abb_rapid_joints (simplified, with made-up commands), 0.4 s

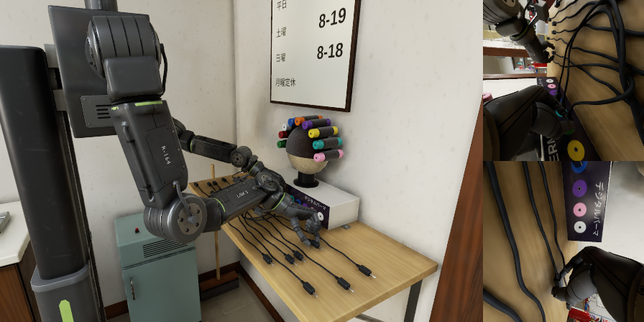R joints 5 8 -26 88 -43 -69 19, 502 -212 13, 3 -68 -73, 100 4 0, 10, tips 13 23 104, 13 55 105, 5 36 62, -9 34 55, -18 33 50. L joints 33 25 -63 81 40 -26 -57, 568 34 38, 68 -1 -74, 0 100 0, 1, tips 15 -30 104, 13 -49 105, 5 -38 53, -9 -36 47, -19 -35 43. Torso joints 881. Base. Camera 44 -704 444, 43 86 -29, 89 -45 -2
T_ROB_R: MoveAbsJ [4.7,7.9,-25.8,87.9,-42.5,-68.6,19.3], v10, fine, tool0;
T_ROB_R: g_MoveTo 10.3;
T_ROB_R: Set_thumb [12.9,23.0,104.3];
T_ROB_R: Set_index [12.8,55.5,105.2];
T_ROB_R: Set_middle [5.2,36.4,62.4];
T_ROB_R: Set_ring [-8.6,34.0,55.3];
T_ROB_R: Set_little [-18.0,32.7,49.9];
T_ROB_L: MoveAbsJ [33.4,24.6,-62.7,80.8,40.3,-25.6,-57.0], v10, fine, tool0;
T_ROB_L: g_MoveTo 0.8;
T_ROB_L: Set_thumb [14.8,-29.8,104.2];
T_ROB_L: Set_index [13.3,-48.6,105.3];
T_ROB_L: Set_middle [5.5,-37.8,52.7];
T_ROB_L: Set_ring [-8.8,-35.8,47.3];
T_ROB_L: Set_little [-18.9,-35.2,42.7];
Set_torso [880.9];
Set_base [0.0,0.0,0.0];

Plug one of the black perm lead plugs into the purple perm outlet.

T_ROB_R: MoveAbsJ [5.2,7.8,-25.8,87.3,-42.5,-68.4,19.3], v10, fine, tool0;
T_ROB_R: g_MoveTo 10.1;
T_ROB_R: Set_thumb [13.0,22.5,104.2];
T_ROB_R: Set_index [12.6,55.2,105.1];
T_ROB_R: Set_middle [5.1,36.7,62.3];
T_ROB_R: Set_ring [-8.6,34.0,55.0];
T_ROB_R: Set_little [-17.5,32.8,49.1];
T_ROB_L: MoveAbsJ [35.2,24.2,-64.0,78.3,43.1,-24.4,-58.6], v30, fine, tool0;
T_ROB_L: g_MoveTo 0.1;
T_ROB_L: Set_thumb [18.0,-60.9,87.5];
T_ROB_L: Set_index [20.7,-17.7,86.4];
T_ROB_L: Set_middle [5.4,-37.8,52.4];
T_ROB_L: Set_ring [-8.8,-35.9,46.7];
T_ROB_L: Set_little [-18.6,-35.2,42.4];
Set_base [0.1,0.0,0.0];
